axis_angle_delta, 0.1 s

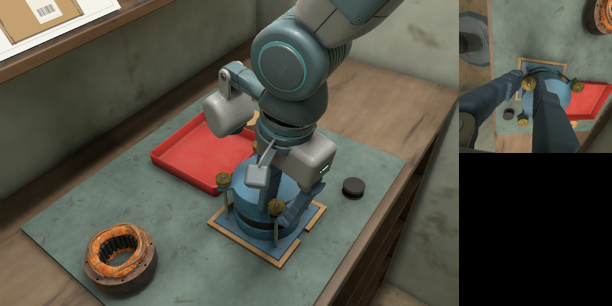R 483 -183 120, 13 -7 -99, 86 -49 14, 24. Camera 412 180 545, 25 -70 -66, -96 -28 -6

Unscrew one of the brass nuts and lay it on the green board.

position: 0.1 0.6 0.0; rotation: -0.02 0.00 1.00 27.4; gripper: 0.0
